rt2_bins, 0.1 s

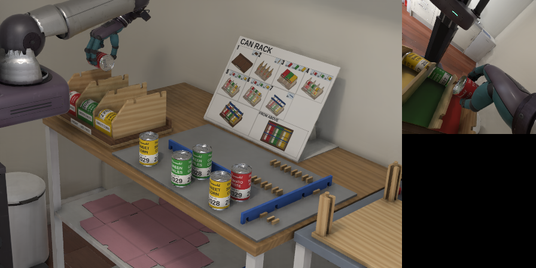R 457 282 1011, -17 -1 -99, -99 2 17, 47, tips 15 14 124, 23 76 125, 6 76 126, -10 43 56, -22 42 51. Base. Camera -618 -1530 1662, 59 71 -39, 78 -63 4

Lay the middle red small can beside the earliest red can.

0 127 129 125 128 128 129 170 128 128 128 128 128 128 128 128 128 128 128 128 128 128 128 128 128 128
